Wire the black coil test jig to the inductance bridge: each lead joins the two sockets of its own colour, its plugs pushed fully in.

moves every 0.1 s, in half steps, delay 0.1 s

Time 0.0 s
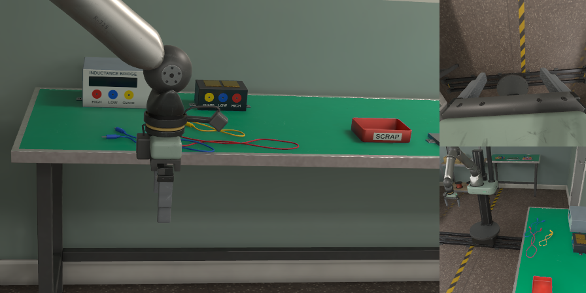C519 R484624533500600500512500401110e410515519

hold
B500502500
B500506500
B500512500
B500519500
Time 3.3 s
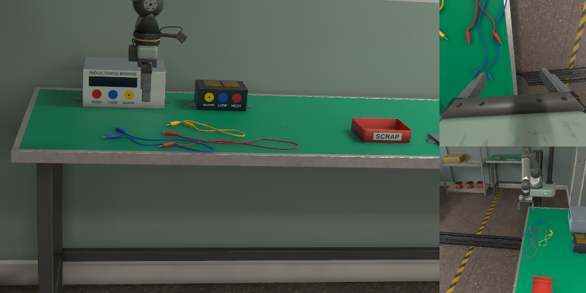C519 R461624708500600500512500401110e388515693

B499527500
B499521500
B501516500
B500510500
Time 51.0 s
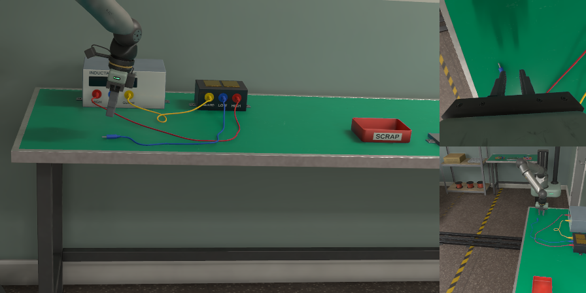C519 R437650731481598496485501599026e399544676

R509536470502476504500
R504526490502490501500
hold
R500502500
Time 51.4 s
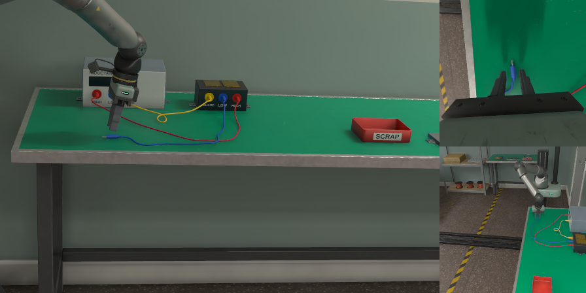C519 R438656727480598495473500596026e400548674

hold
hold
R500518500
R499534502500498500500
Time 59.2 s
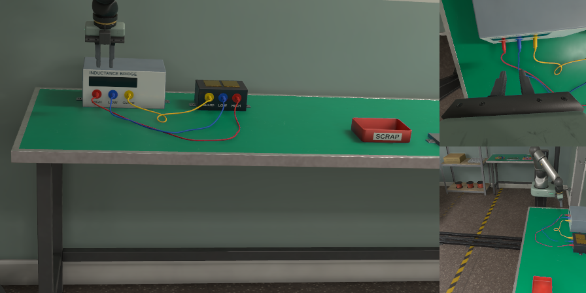C519 R426625779498598520599500512026e386514706

hold
hold
hold
hold
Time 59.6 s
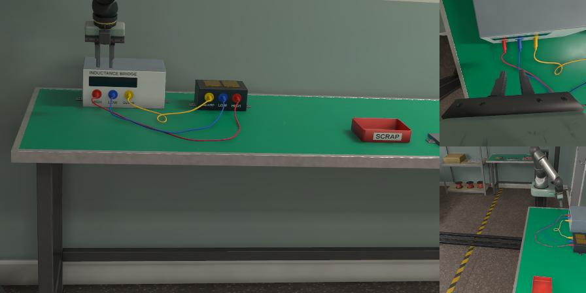C519 R426625779498598520599500512026e386514706

hold
hold
hold
hold
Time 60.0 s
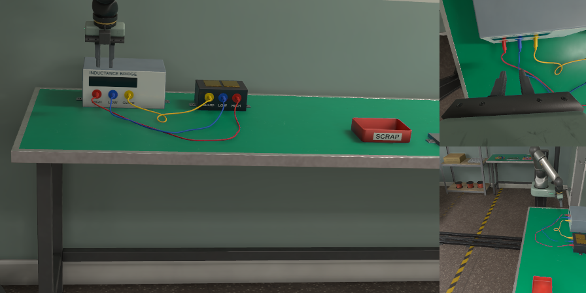C519 R426625779498598520599500512026e386514706

done
